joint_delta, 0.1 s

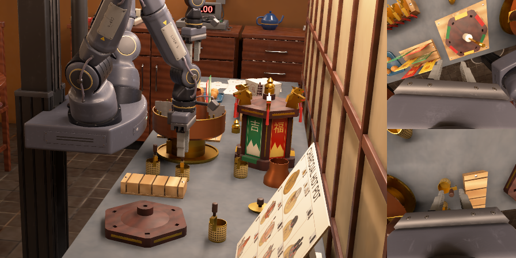R joints 7 28 5 129 -48 31 47, 342 -218 103, 0 0 -100, -10 -99 0, 36. L joints 25 -5 -7 116 -20 60 -47, 285 409 261, 0 0 -100, -41 -91 0, 44. Torso joints 529. Base. Camera 560 -1842 651, -11 95 -28, 99 13 4

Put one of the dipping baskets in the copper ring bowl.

R493521482500476477520500 B500500500
